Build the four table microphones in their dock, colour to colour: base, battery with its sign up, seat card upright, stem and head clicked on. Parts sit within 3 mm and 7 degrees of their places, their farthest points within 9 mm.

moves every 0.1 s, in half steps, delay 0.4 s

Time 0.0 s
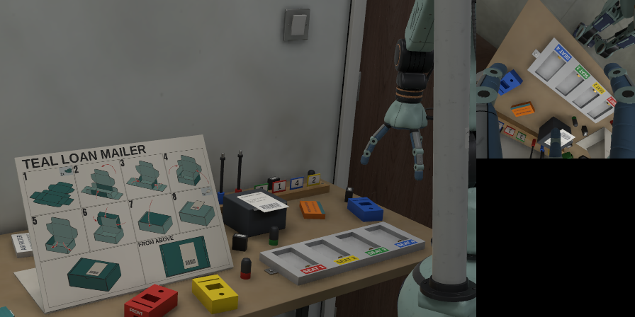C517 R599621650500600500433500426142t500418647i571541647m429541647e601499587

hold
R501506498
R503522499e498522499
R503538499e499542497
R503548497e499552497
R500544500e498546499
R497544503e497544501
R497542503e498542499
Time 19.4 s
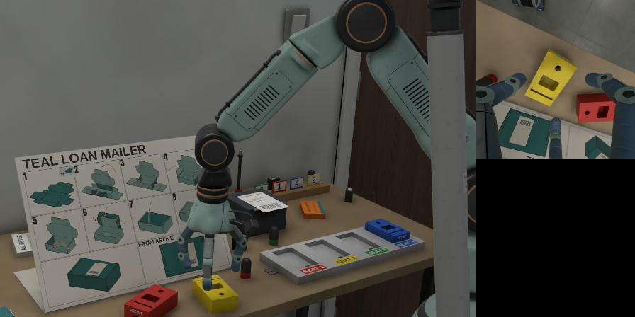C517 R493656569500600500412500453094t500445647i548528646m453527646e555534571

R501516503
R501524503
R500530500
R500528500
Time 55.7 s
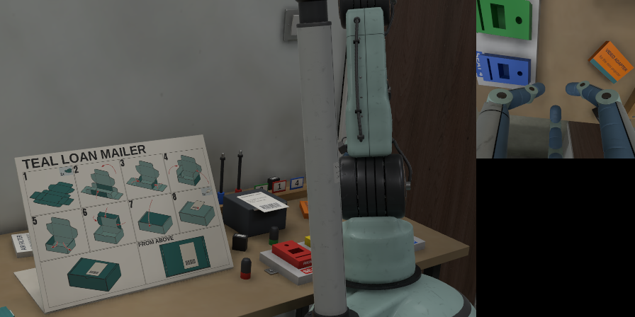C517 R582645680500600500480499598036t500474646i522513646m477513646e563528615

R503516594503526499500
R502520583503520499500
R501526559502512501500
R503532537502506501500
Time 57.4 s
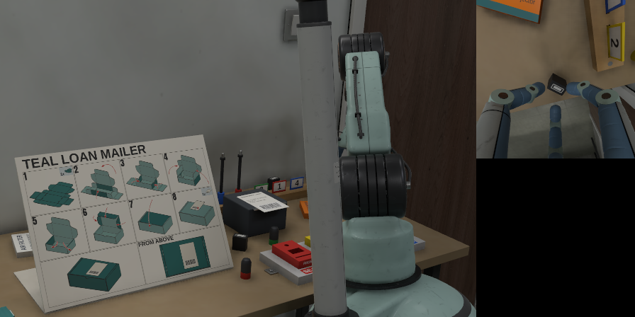C517 R583656722500600500520500598036t500474647i523513647m477513647e569560644

R500516500t500502500i498499500m502499500
R500508500
R500504500
hold
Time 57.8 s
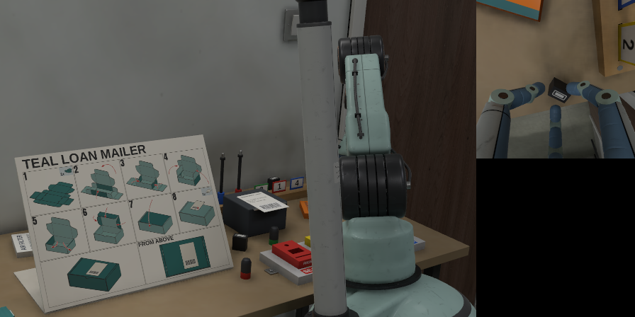C517 R583662722500600500519500598036t500474647i523513647m477513647e569562645

Rt500506500i495497500m505497500
hold
Rt500506500i495497500m505497500
Rt500505500i495497500m505497500
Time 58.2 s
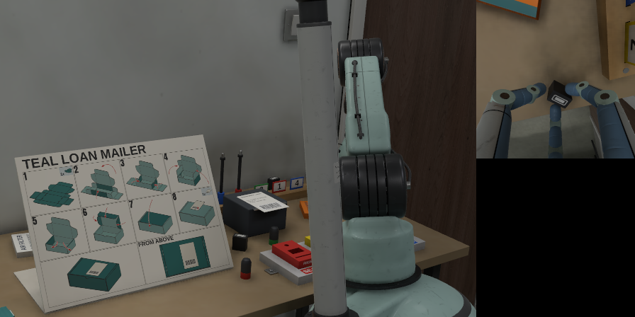C517 R584664722500600500519500598033t500476647i521512647m479512647e569563645

Rt500503499i496498498m505498498
Rt500507496i490494494m511495494
Rt500511493i484491490m516491490
Rt500511494
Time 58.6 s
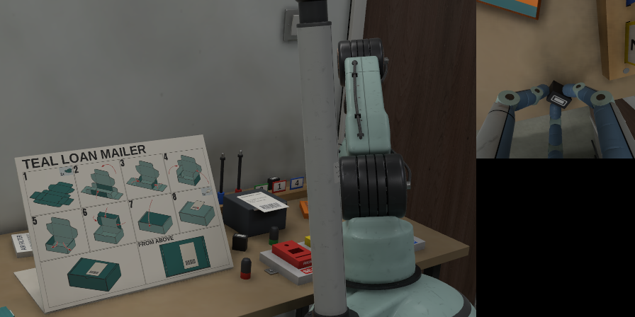C517 R583664722500600500519500598021t500483647i517510647m483509648e569563645

R500498500
R500486500
R501472498
R503460491500502500500
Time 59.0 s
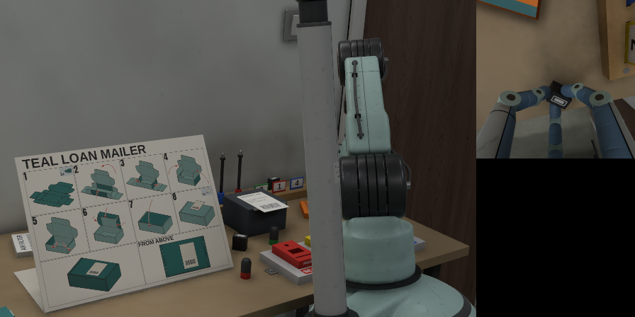C517 R584664722500600500519500598018t500484645i516508646m485508646e569563645

R505454478500506500500
R508452456500514500500
R512456432498522499500
R516462415498530499500
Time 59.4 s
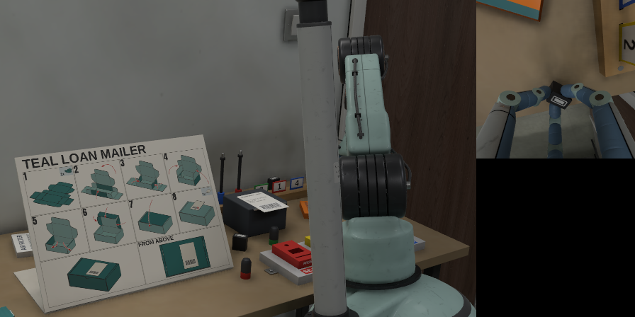C517 R584660722500600500520500598018t500484645i516508646m485508646e569561645

R517468403498534499500
R519474397500536500500
R519478397500536500500
R519482397497536501500
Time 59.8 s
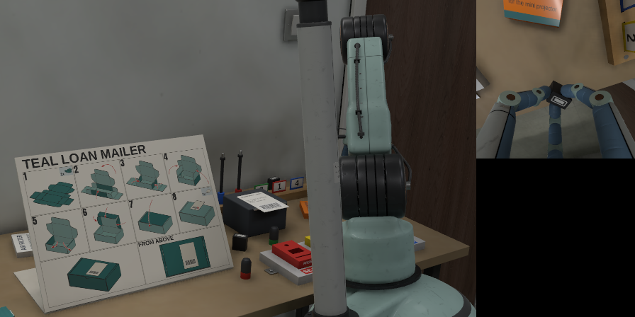C517 R586649708500600500535500594018t500484645i516508646m485508646e568545634

R519486397497534501500
R519490397498534499500
R519494399498534499500
R516502406498530499500i484493491m516493491
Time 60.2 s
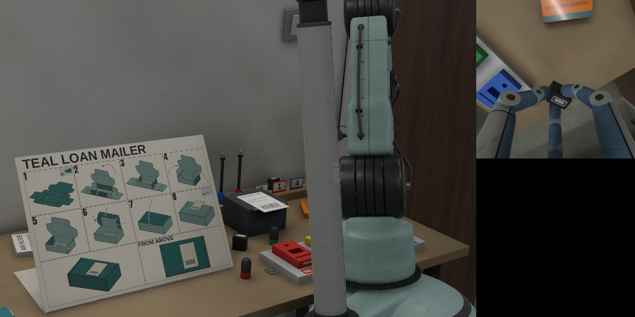C517 R591644685500600501559500581018t500484645i516508646m485508646e567531618

R513512422498524499500
R509524446498516499500
R506532468
R504536487498502499500
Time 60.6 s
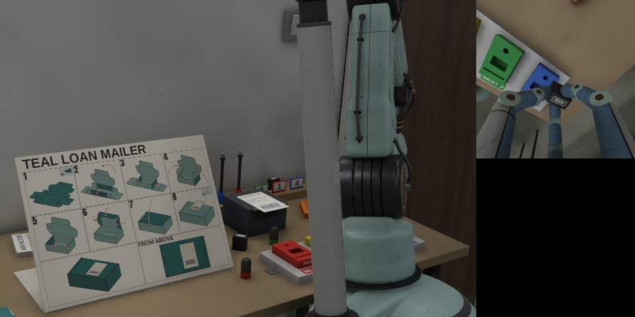C517 R595643663500600501577500564018t500484645i516508646m485508646e566522605

R501534496
R500520500
hold
hold
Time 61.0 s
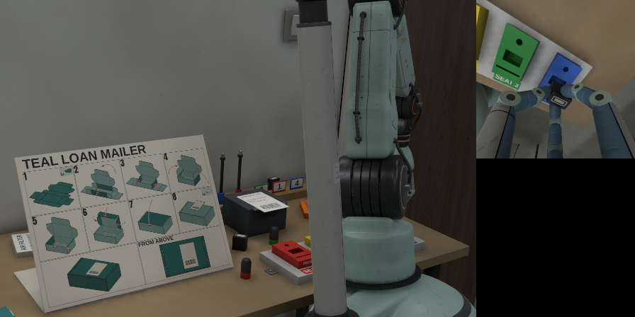C517 R596650655500600500582500558018t500484645i516508646m485508646e567522605

R500502500
R497506501499498496500
R497508501
R497508501499498497500
R500510500
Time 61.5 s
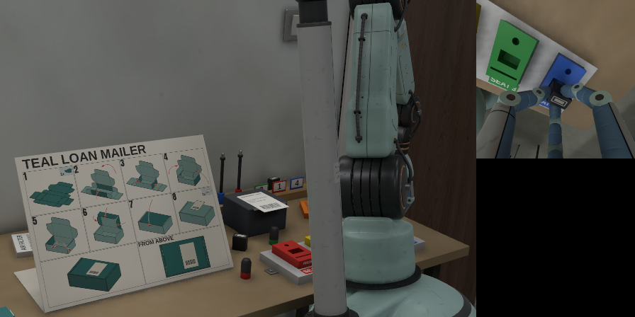C517 R596652655500600500582500558018t500484645i516508646m485508646e567523607

R500510500
R500510500i484494492
R500508500
R500506500
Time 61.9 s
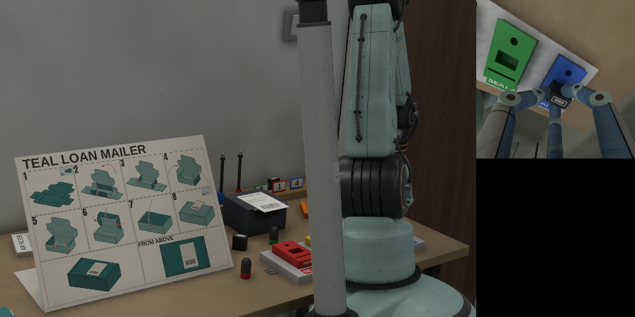C517 R596654655503600499581498559018t500484645i516508646m485508646e567524609

hold
hold
R500508500t500513494i481491489m520491488
R500516500t500522488i470485479m530485478
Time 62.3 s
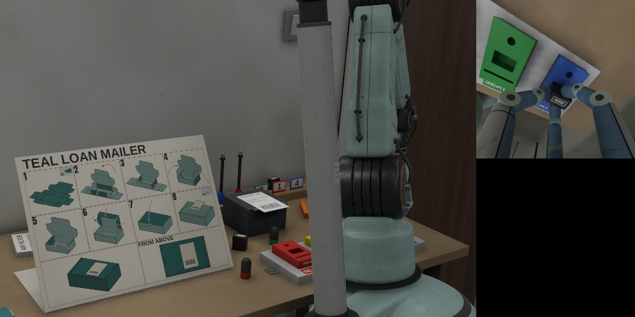C517 R596656655503600499581498559018t500484645i515509646m485508646e567525610

R500520500t500526483i465482472m535482471
R500520500
R500520500
R500520500
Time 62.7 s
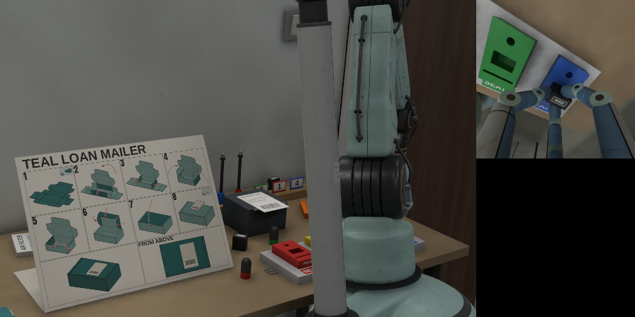C517 R596657655503600499581498559017t500485645i515509646m485508646e568525611

R500520500
R500522500t500525484i467481473m534481472
hold
R500524500
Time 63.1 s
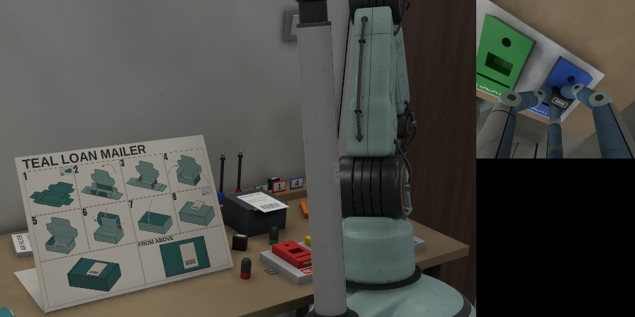C517 R596660655503600499581498559015t500486644i514508645m485507645e568527613

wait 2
R500516500
R500508500t500519489i474485482m528485481
R500502500t500507497i490494495m510494495
R500500500t500499500i501500500m499500500
R500498500t500497500i502501500m498502500
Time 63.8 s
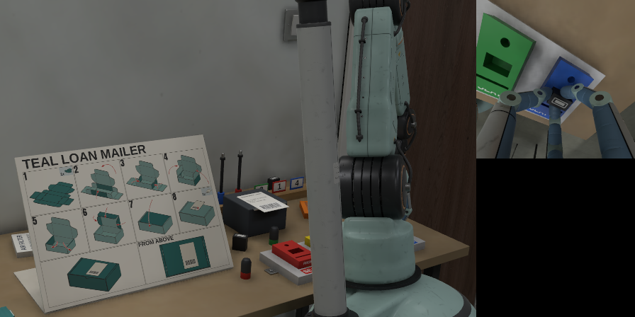C517 R596660655503600500581498559015t500487644i514508644m485507645e568527613

R500496500t500497500i503502500m497502500
R502484501
R502470501t500495500i504502500m496503500
R497460503t500489501i508505501m492506501
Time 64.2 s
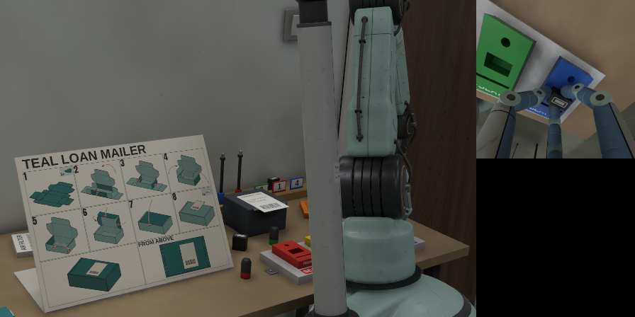C517 R596659655503600499581498559019t500484645i516509645m483508646e568526612

R492456510501498498500t500489501i508505501
R481462525500492500500t500492501
R467470542499484502500t500496501i503502501m497502500
R452480562499470502500
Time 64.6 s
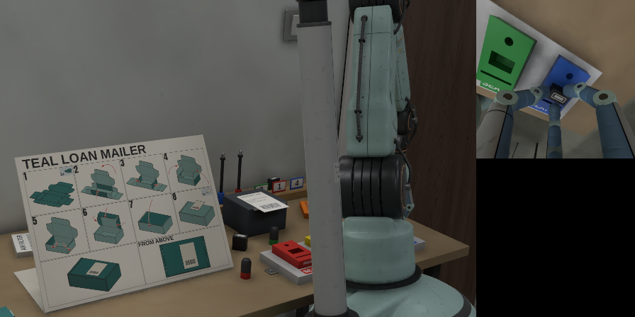C517 R596655655503600499581498559028t500480645i519511645m480510646e567524608

R441488577501456503500i501500500m499501500
R437494582501446503500t500499500i501500500
R436498584503442503500
R436502584503442503500
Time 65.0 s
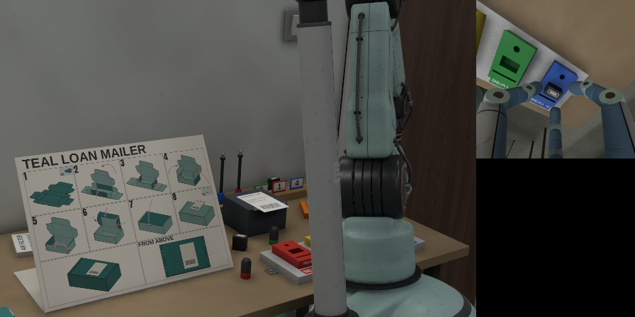C517 R591647662502600499575498566045t500470646i526516646m473515647e563523607

R435504584503442503500
R435506584503442503500
R434506586503442503500
R436506586506442502500
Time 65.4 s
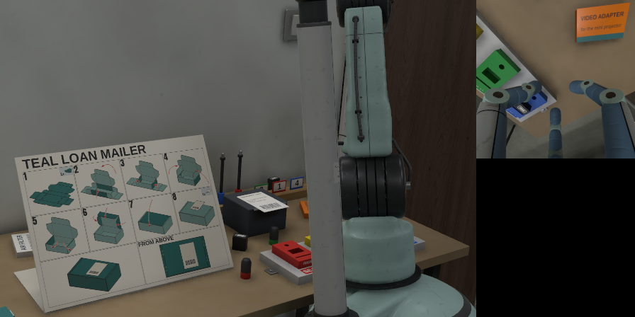C517 R577646680501600501542498591047t500468647i527516647m473515646e560529616

R436508584506442502500
R436508584506442502500
R436508584506444502500
R436508584506444502500
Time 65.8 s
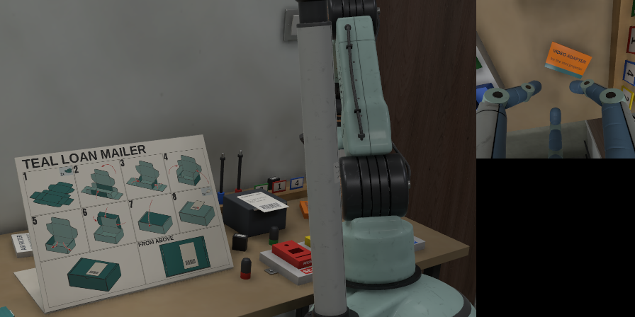C517 R562647699499600503499497600047t500468647i527516647m473515646e556538626

R437506582506444500500
R440506579506452500500
R445506572504464501500
R459512554504478501500
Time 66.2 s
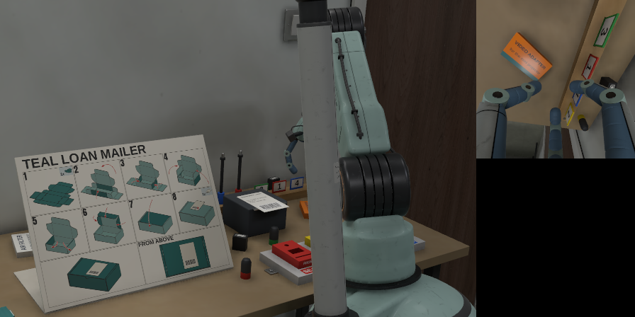C517 R548648717496600505457494590047t500468647i527516647m473515646e552551637

R474518536504490501500
R487522519
R496526507
R499518502500500500500
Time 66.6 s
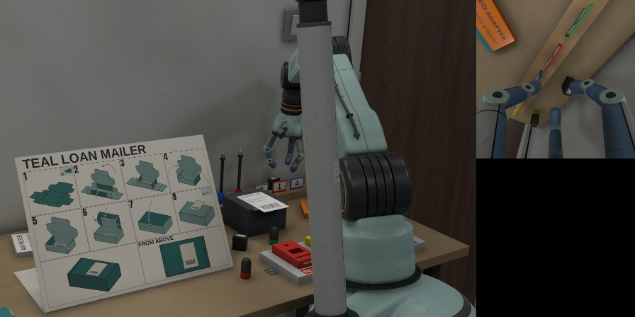C517 R535650733495600506430492571047t500468647i527516647m473515646e549569647

hold
hold
hold
R502508501
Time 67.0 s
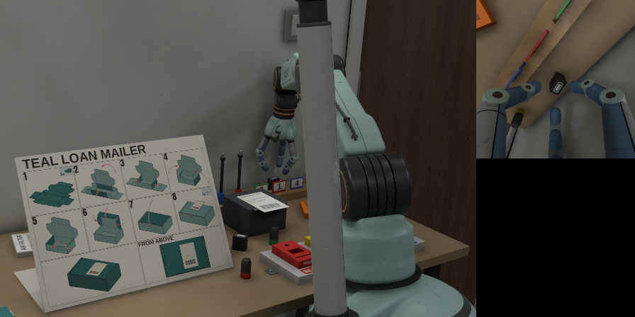C517 R533655737494600507429491570047t500468647i527516647m473515646e548574649

R504516501
R504524501500498500500
R502526501
R500526500
R500522500t500501500i499499500m501500500
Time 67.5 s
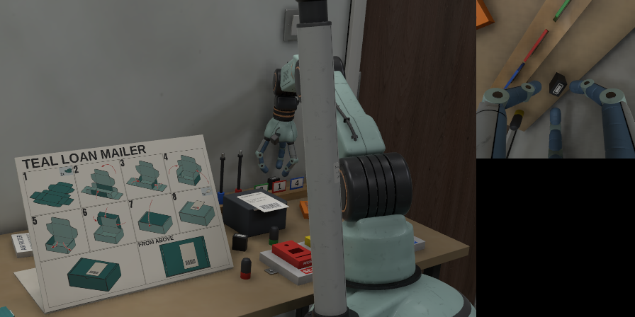C517 R533656737494600507429491569047t500468647i527516647m473515646e548575649

R500516500t500505499i494497498m506497498
R500510500t500501500i499499500m501500500
Ri501501500
hold
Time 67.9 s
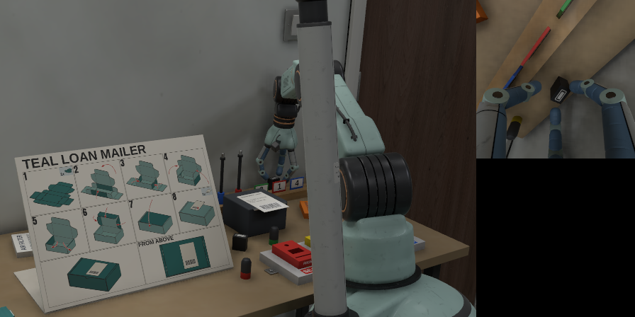C517 R533662737494600507428491569047t500468647i527516647m473515646e548578650

Rt500504500i497498500m503498500
Ri497498500m504498500
Rt500505500i496498500m504498500
Rt500504500i496498500m504498500
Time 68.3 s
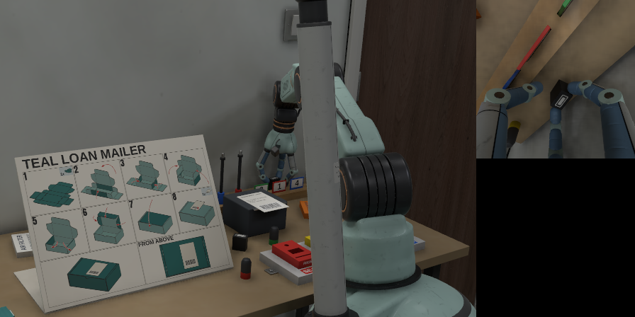C517 R533663737494600507428491569044t500470646i526515646m474515646e548578650

Rt500504500i500501500m499500500
Rt500505500i501501500
Rt500504500
Rt500504500
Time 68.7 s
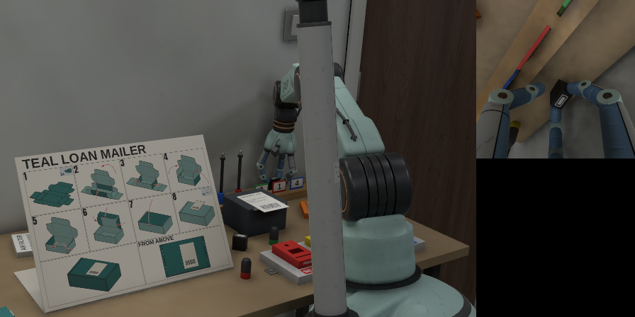C517 R533663737494600507428491569036t500475646i523513646m477513646e548578650

Rt500504500
Rt500504500
Rt500504500
Rt500504500
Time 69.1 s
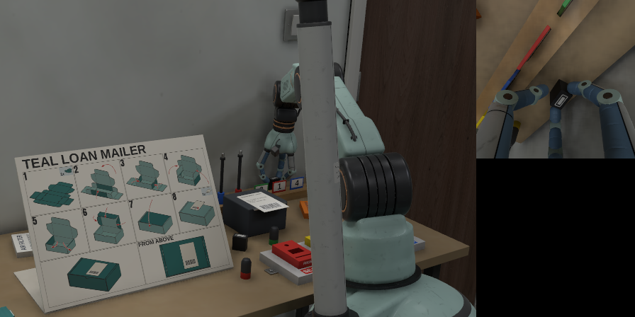C517 R533663737494600507428491569034t500481646i524514647m476513646e548578650

Rt500504500
Rt500504500
Rt500504500
Rt500505500
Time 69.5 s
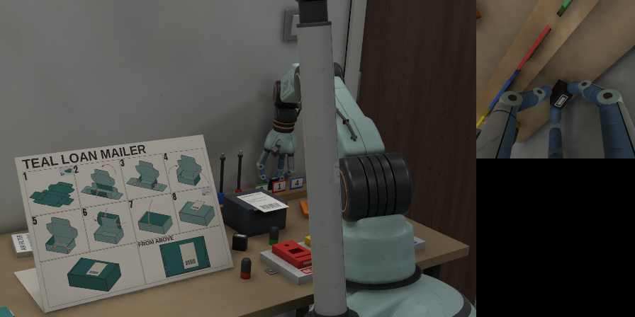C517 R533663737494600507428491569030t500486646i524514647m476513646e548578650

Rt500505500
Rt500505500
Rt500504498i494496498m506497498
Rt500502500i496498500m504498500
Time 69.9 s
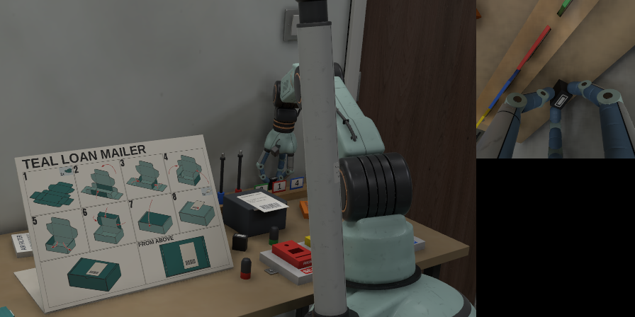C517 R533663737494600507428491569027t500491647i524514647m476513646e548578650

Rt500499500i500500501m500501500
Rt500505498i494498498m505497498
Rt500510494i488494494m512494494
Rt500512493i484491492m516491493
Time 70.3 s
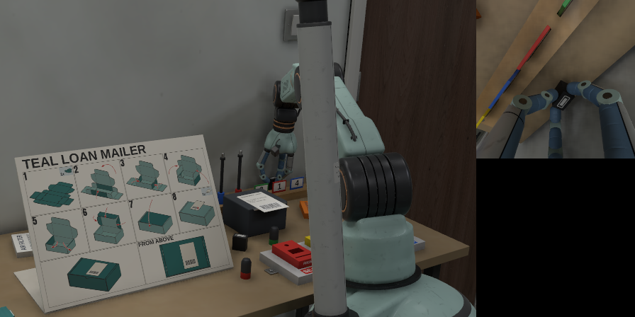C517 R533663737494600507428491569022t500495646i523513646m478512646e548578650

Rm516492493
hold
hold
R500486500
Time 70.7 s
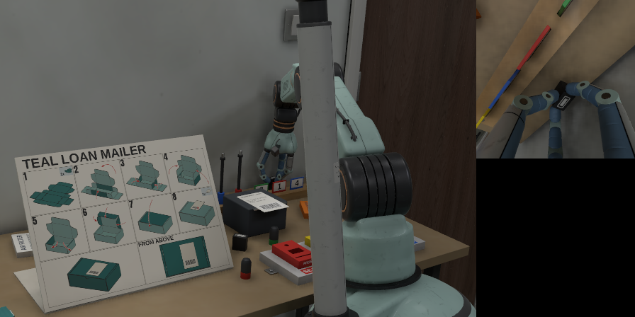C517 R533663737494600507428491569018t500498645i522512646m478512646e548578650

R501470498
R506454489
R513442475
R524436453502502501500
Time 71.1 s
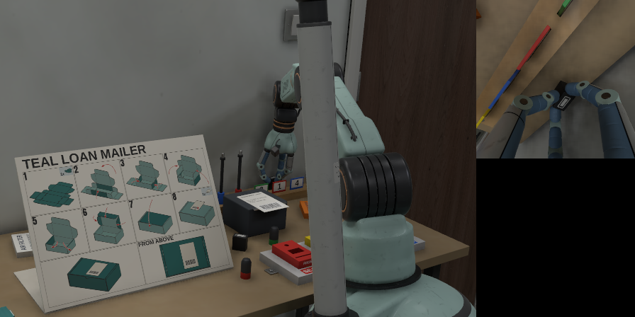C517 R533662737494600507428491569018t500498645i522512646m479512645e548578650

R533440433500504500500
R540448416500506500500
R543460409500506500500
R544470405500506500500
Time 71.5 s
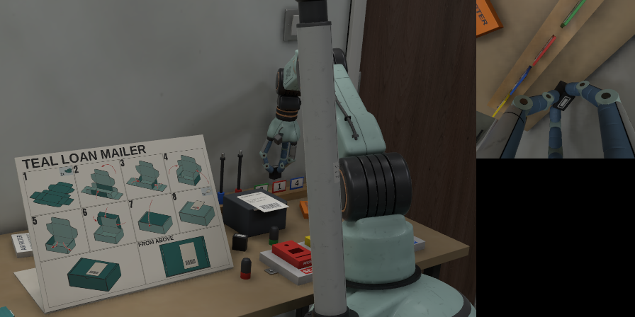C517 R536651731494600508428491569018t500498645i522512646m479512645e549563644

R545478401500506500500
R547484402498506499500
R545488401498506499500
R545494401500506500500
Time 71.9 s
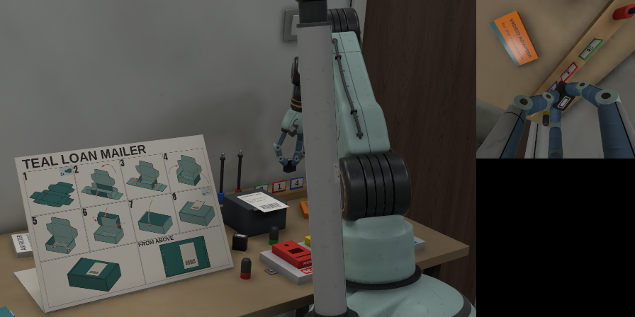C517 R545642712494599509432489572018t500498645i522512646m479512645e552541629

R546496399500506500500
R548498400498506499500
R546500399498506499500t500509495i484493493
R545504403500506500500
